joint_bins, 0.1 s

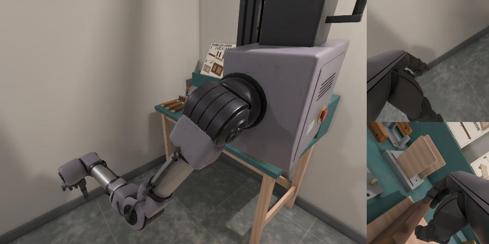R joints 41 5 48 -46 -91 71, 583 -460 120, -24 -23 -94, 20 -96 19, 43, tips 15 18 124, 23 76 125, 5 76 125, -13 76 122, -34 77 109. L joints 21 20 75 22 -60 -6, 592 425 29, 0 0 -100, -100 0 0, 96, tips 15 12 123, 26 -105 124, 5 -106 125, -16 -106 122, -40 -102 103. Torso joints 489. Base. Camera -154 489 669, 65 -60 -47, -70 -72 -4

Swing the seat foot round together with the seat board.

126 126 125 120 132 120 95 128 137 127 128 124 128 128 125 128 128 128 128 128 128 128 128 128 128 128 128 128 255 128 128 128 128 128 128 128 128 128 128 128 128 128 128 128 128 128 128 128
